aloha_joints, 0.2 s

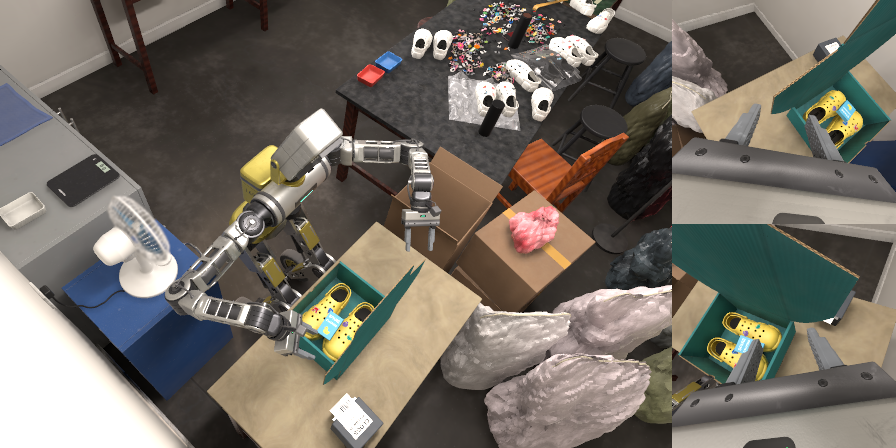R joints 68 88 -41 103 -72 75 -15, 447 -392 291, 57 37 -73, 54 -84 -1, 63. L joints 97 36 -65 95 -91 75 13, 527 60 336, 46 -52 -72, -75 -66 0, 63. Torso joints 315. Base. Camera 673 -772 1576, -27 49 -83, 80 60 9
[1.686, 0.631, -1.128, 1.666, -1.593, 1.318, 0.230, 0.57, 1.185, 1.544, -0.718, 1.799, -1.256, 1.307, -0.266, 0.57, 0.315, 0.000, 0.000, 0.000]

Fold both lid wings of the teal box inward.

[1.685, 0.631, -1.129, 1.666, -1.593, 1.317, 0.230, 0.57, 1.278, 1.371, -0.667, 1.511, -1.297, 1.513, -0.462, 0.57, 0.315, 0.000, 0.000, 0.000]
